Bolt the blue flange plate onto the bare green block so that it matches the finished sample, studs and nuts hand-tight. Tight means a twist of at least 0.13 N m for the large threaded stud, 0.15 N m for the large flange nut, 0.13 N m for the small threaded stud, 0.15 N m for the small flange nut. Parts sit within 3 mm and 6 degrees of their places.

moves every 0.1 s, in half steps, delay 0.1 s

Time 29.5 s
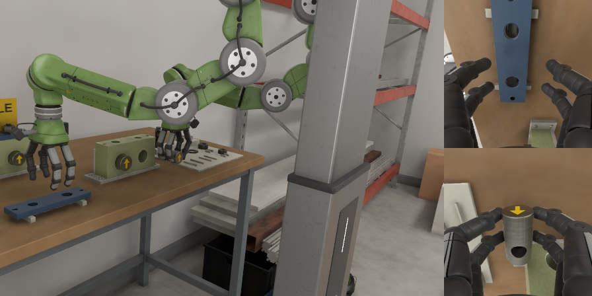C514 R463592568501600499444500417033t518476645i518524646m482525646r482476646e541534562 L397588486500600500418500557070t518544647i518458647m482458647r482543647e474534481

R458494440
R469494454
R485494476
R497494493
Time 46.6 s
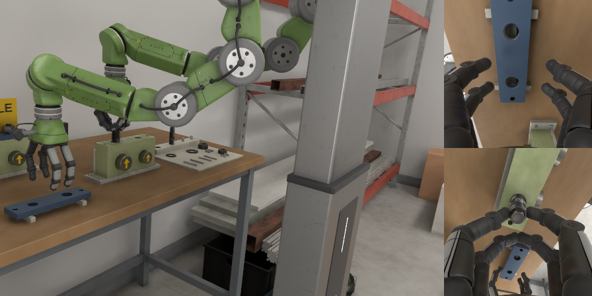C514 R420567547499600499595501469017t518484646i518517646m482505642r482495642e498513554 L397588486500600500418500557070t518544647i518458647m482458647r482543647e474534481

R490496510500614500500
R493496513500614500500
R497496514500614500500
R501496516500614500500
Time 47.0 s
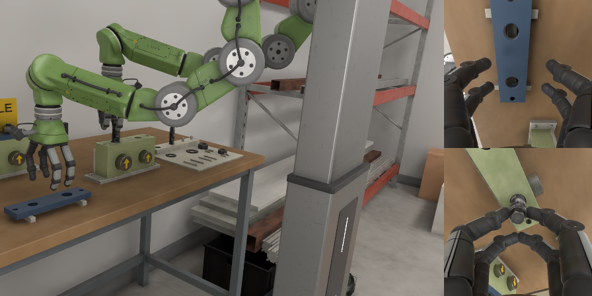C514 R417567549498600499540500409017t518484646i518517646m482505642r482495642e495514555 L397588486500600500418500557070t518544647i518458647m482458647r482543647e474534481

R503496517498614500500
R507496516498614500500t500523489i500466481r500522487
R509496516500612500500
R514496513500614500500
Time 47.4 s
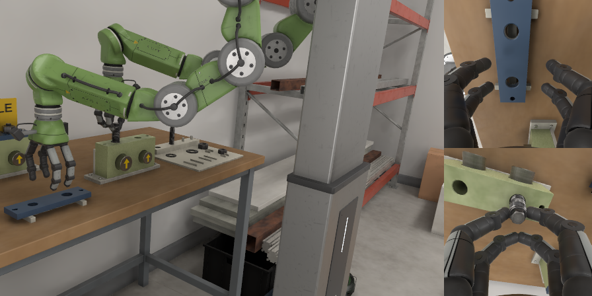C514 R417567553498600500459499409017t518484646i518517646m482505642r482495642e495517556 L397588486500600500418500557070t518544647i518458647m482458647r482543647e475534481

R516494512498614500500
R519494508498612500500
R519496506498612498500
R520496504498614498500
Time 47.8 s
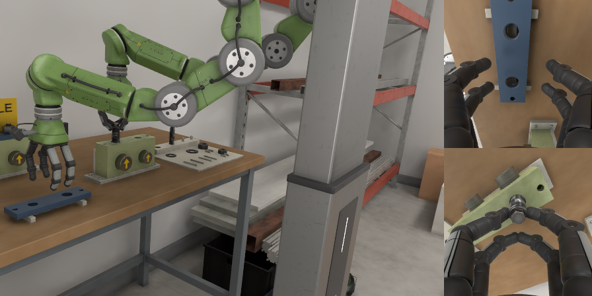C514 R420567555499600501405499469017t518484646i518517646m482505642r482495642e496520557 L397588486500600500418500557070t518544647i518458647m482458647r482543647e474534481

R518496500498610500500
R517494497500594500500
R515494497500574500500
R509494498500542500500
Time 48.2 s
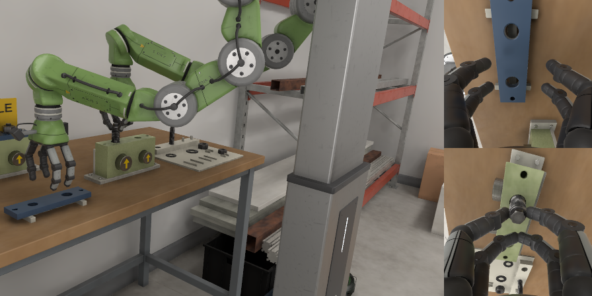C514 R423567555500600501409500541017t518484646i518517646m482505642r482495642e498523557 L397588486500600500418500557070t518544647i518458647m482458647r482543647e474534481

hold
R504494501498502500500
R504494501
R504496501500500502500t500518493i500473487m500483491r500517491
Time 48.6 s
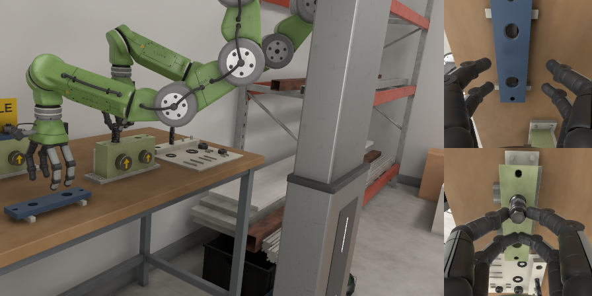C514 R423567555501600500415500552017t518484646i518517646m482505642r482495642e498523557 L397588486500600500418500557070t518544647i518458647m482458647r482543647e474534481

Rt500506498i500490497m500494498r500506498
Rt500499500i500501500m500501500r500499500
R502498500i500501500
R502498500500498500500t500499499i500501499m500501499r500499499
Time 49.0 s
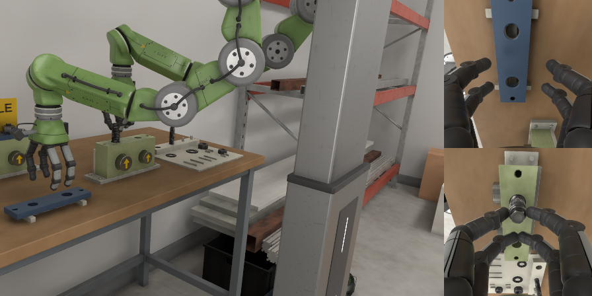C514 R423567555500600501415499552021t518482647i518518647m482506643r482493643e499523557 L398588486500600500418500557070t518544647i518458647m482458647r482543647e474534481

R504498501500496500500t500499500i500502500m500502500r500498500
R502498500500486500500t500497500i500503500m500503500r500497500
R497500503500448500500m500502500
R491498504500408500500t500499500i500501500m500507502r500493502
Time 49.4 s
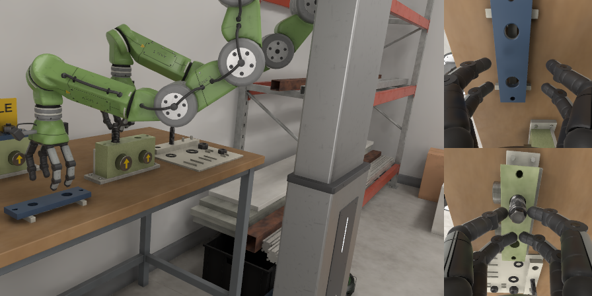C514 R423567555500600501410499544026t518479646i518521646m482509643r482491643e498523557 L397588486500600500418500557070t518544647i518458647m482458647r482543647e474534481

R487498503500388500500m500509503r500491503
R486498499500384500500m500509503r500491503
R489500496500386502500m500507502r500494502
R490498492500384502500r500496501
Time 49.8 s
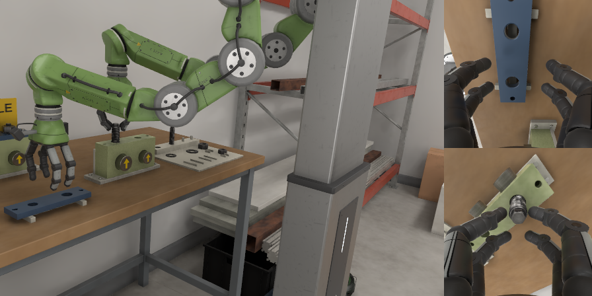C514 R419567555500600500406500465027t518479646i518521646m482518646r482482645e496520557 L397588486500600500418500557070t518544647i518458647m482458647r482543647e474534481

R492498490502384500500t500499500
R492496488502384500500m500502500
R495498485500384500500e495478495 Le498502500
R499498484500386502500e497488497 Le498494500
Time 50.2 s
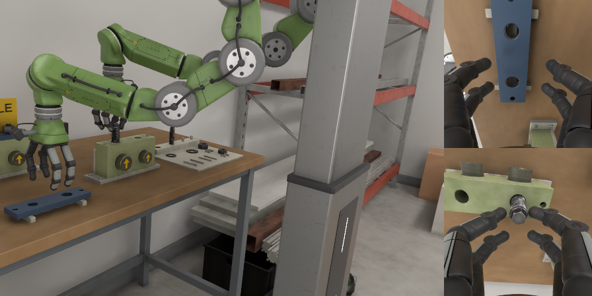C514 R417567552499600500465500406027t518478646i518521646m482521646r482479646e494517556 L398588486500600500418500557070t518544647i518458647m482458647r482543647e474534481

R506498483500386502500
R510498484500384500500
R511498486502384500500
R513498488502386502500
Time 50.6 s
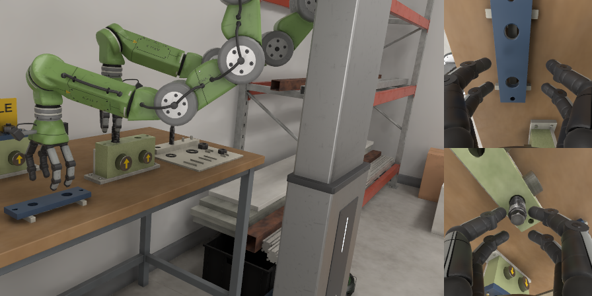C514 R417567549499600499547500412028t518478646i518521646m482522646r482479646e494515555 L397588486500600500418500557070t518544647i518458647m482458647r482543647e474534481

R517500489500386500500
R518498492500384500500
R519498496502384500500
R520498500502384500500
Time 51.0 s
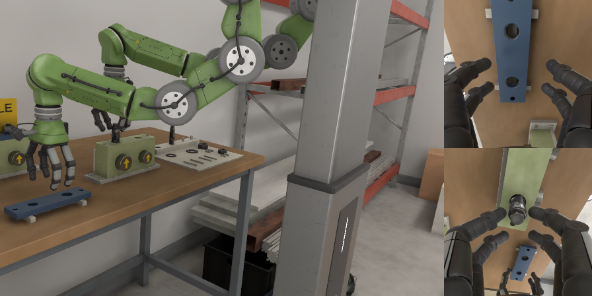C514 R420567547499600499597500477028t518478646i518521646m482522646r482479646e497514554 L397588486500600500418500557070t518544647i518458647m482458647r482543647e474534481

R520498502500384500500
R519498506500384500500
R518498510502384500500
R516498514502384502500
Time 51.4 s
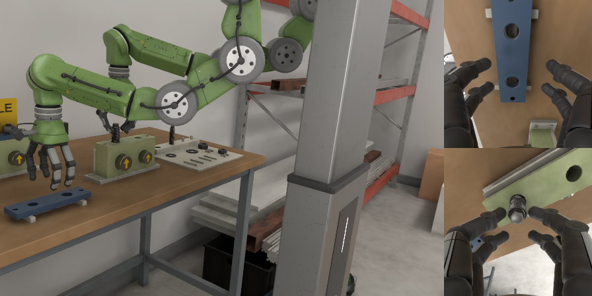C514 R423567547500600499581501558028t518478646i518521646m482522646r482479646e500514554 L398588486500600500418500557070t518544647i518458647m482458647r482543647e474534481

R513500515500384500500
R509498516500384500500
R504498517500384500500
R503498517502386500500
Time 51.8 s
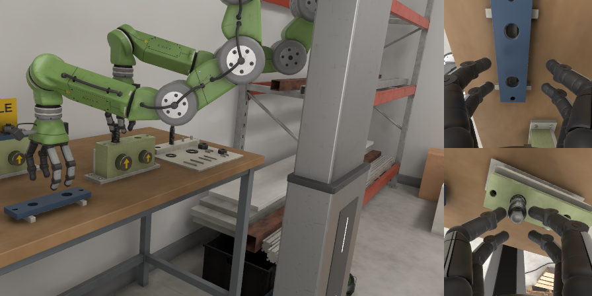C514 R425567550500600499510501600028t518478646i518521646m482522646r482479646e502512556 L398588486500600500418500557070t518544647i518458647m482458647r482543647e474534481

R501498515502404502500
R499498512500426502500
R501498506500458500500
R502498502500484500500
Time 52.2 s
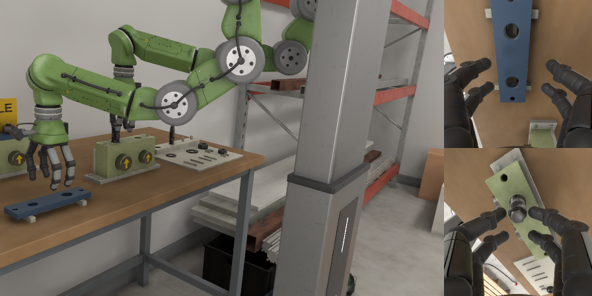C514 R425567553499600500449500586028t518478646i518521646m482522646r482479646e503509557 L397588486500600500418500557070t518544647i518458647m482458647r482543647e474534481

hold
hold
R504498499500504500500t500502500i500498500m500498500r500502500
R504498499500510500500t500505500i500495500m500496500r500504500
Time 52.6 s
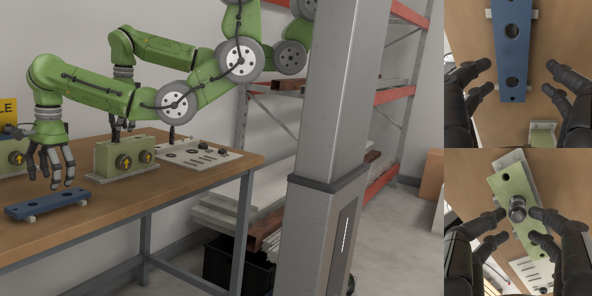C514 R425567553499600500446500584027t518478646i518521646m482522646r482479646e502509557 L397588486500600500418500557070t518544647i518458647m482458647r482543647e474534481

R505498497500528500500m500496500
R506498493500550500500t500504500i500496500m500496500r500504500
R506498489500580500500t500505498i500492497m500493498r500506498
R505500485500606500500t500515493i500478490m500480491r500520491
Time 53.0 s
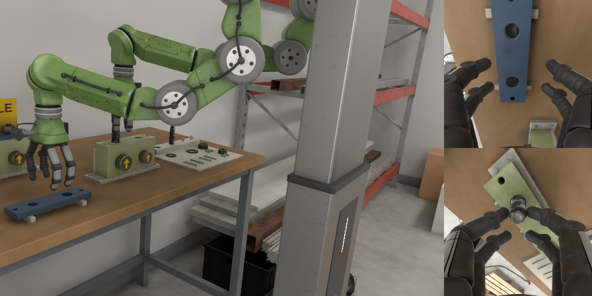C514 R425567552499600500471500596021t518482647i518518647m482517646r482483646e503510557 L397588486500600500418500557070t518544647i518458647m482458647r482543647e474534481

R501500484500618500500t500523489i500467482m500470484r500530484
R497498483500620500500t500521490i500469484m500478488r500522488
R495498485500620500500i500470485m500484492r500516492
R492498488500622502500t501520491i500472487m500486493r500514493
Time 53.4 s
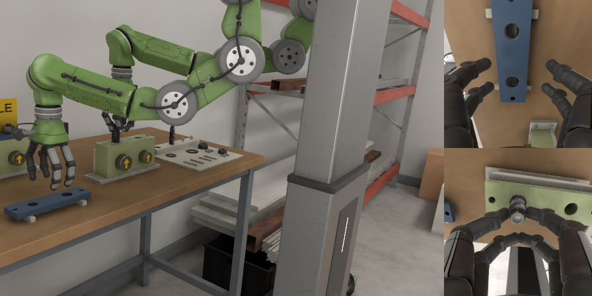C514 R425567548500600500553500585017t518483646i518516646m482505641r482495641e502513555 L398588486500600500418500557070t518544647i518458647m482458647r482543647e474534481

R488498491500622502500t501518492i500474488m500487494r500513494
R487496495500620500500t500518493i500475489m500488495r500512495
R486496499500620500500t500516493i500476489m500489495r500511495
R485498501500620502500t500516494i500477490m500490495r500510495
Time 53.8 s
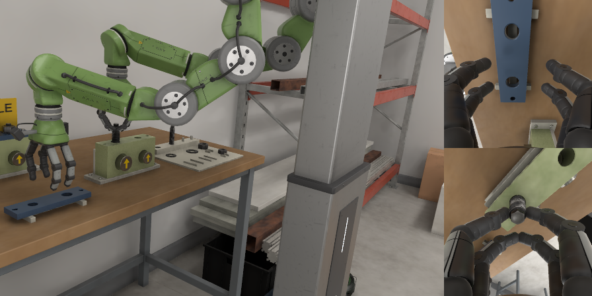C514 R422567546500600500599500512017t518484646i518517646m482506642r482495642e499514554 L398588486500600500418500557070t518544647i518458647m482458647r482543647e474534481

R487498505500622502500t500514494i500479491m500492496r500508496
R488498510500622500500t500513495i500480492m500493497r500506497
R489498512498620500500t500512496i500482493m500495498r500505498
R493498515500620502500t500511496i500483494m500496498r500504498
